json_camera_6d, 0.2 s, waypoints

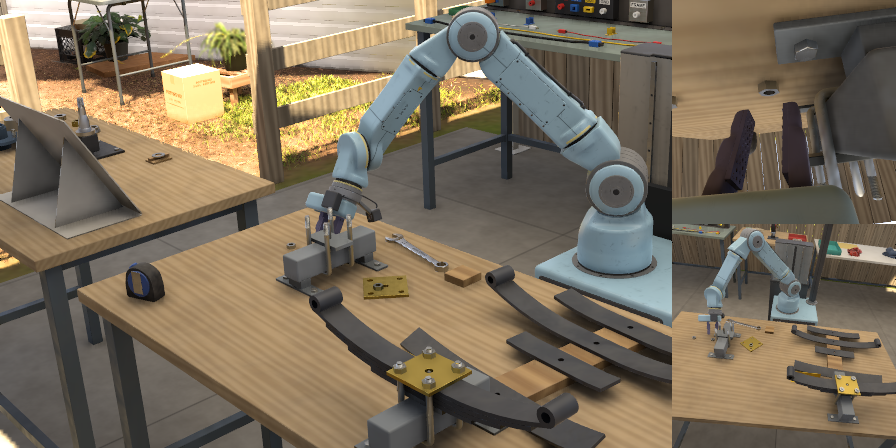R -14 34 2029, -32 94 -9, 75 20 -63, 26. Camera 824, -7 -93 -37
{"arm": {"position": [-0.014, 0.034, 2.029], "rotation": [0.581, 0.270, 0.768, 0.747, 0.200, -0.634], "gripper": 0.026}}

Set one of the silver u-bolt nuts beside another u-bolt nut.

{"arm": {"position": [-0.021, 0.051, 2.026], "rotation": [0.576, 0.269, 0.772, 0.751, 0.198, -0.630], "gripper": 0.026}}
